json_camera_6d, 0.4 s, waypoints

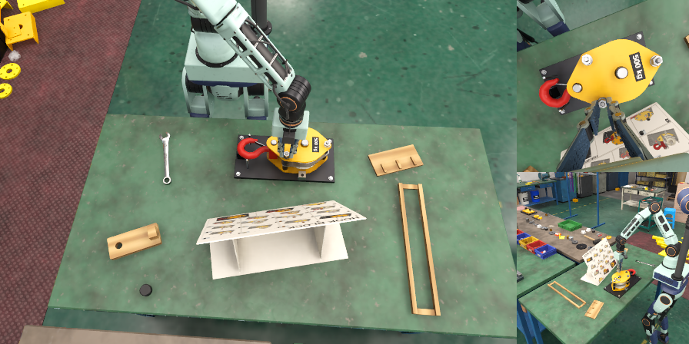R 89 -64 1094, 1 44 90, 99 11 -7, 16. Base. Camera 1096, -2 -44 -90
{"arm": {"position": [0.089, -0.064, 1.094], "rotation": [0.132, -0.889, 0.438, 0.991, 0.113, -0.070], "gripper": 0.016}, "base": [0.000, 0.000, 0.000]}

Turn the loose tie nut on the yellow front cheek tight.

{"arm": {"position": [0.090, -0.064, 1.095], "rotation": [0.870, -0.447, 0.206, 0.492, 0.777, -0.393], "gripper": 0.012}, "base": [0.000, 0.000, 0.000]}
